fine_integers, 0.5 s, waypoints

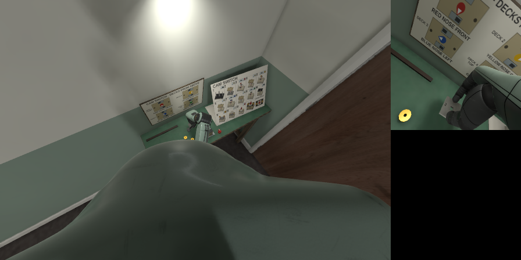R 582 -94 91, 2 0 -100, 96 30 2, 12, tips 19 34 149, 20 77 150, 8 54 76, -13 52 68. Camera 91 -14 965, 44 -10 -89, -22 -98 0
58187,-9368,9065,18582,25202,182,1236,1912,3420,14875,2047,7715,15049,804,5416,7608,-1346,5206,6750

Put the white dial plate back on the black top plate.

54992,-17054,11998,18614,25256,123,0,1960,4230,14693,2149,6860,14840,797,5335,7660,-1344,5215,6752
